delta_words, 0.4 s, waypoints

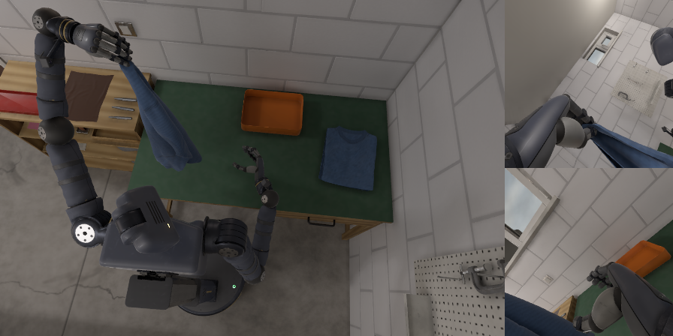R -45 1191 515, -87 9 48, 48 0 88, 70, tips 15 4 124, 21 89 126, 4 89 125, -13 89 122, -28 91 108. L -348 679 580, 79 60 -8, -48 70 53, 0, tips 16 -41 124, 22 -52 126, 4 -47 125, -13 -47 121, -27 -49 110. Base. Camera 2361, 0 93 36, 100 0 0

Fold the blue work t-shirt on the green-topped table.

R right 0 close 1t500500500i500500500m500500500r500500500l500499500 L right 4 away 2 tipaway 12 cw 3 tipright 4t506458473i496529485m502513492r500500500 B500500500
